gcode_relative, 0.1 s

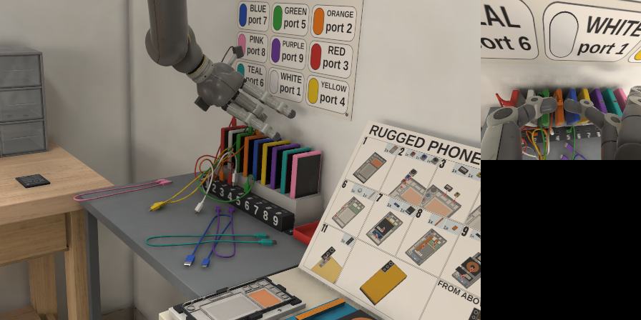R 799 -148 199, 67 -37 -64, -44 -90 7, 10, tips 0 -19 159, 30 123 159, 0 15 160, -30 125 157. Base. Camera -263 -810 473, 80 53 -29, 56 -83 4

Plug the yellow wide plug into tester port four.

G91 G1 X-7.9 Y3.5 Z7.1 A2.3 B1.4 C-3.8 S10.1
M100 (thumb) 0.0 1.3 -1.1
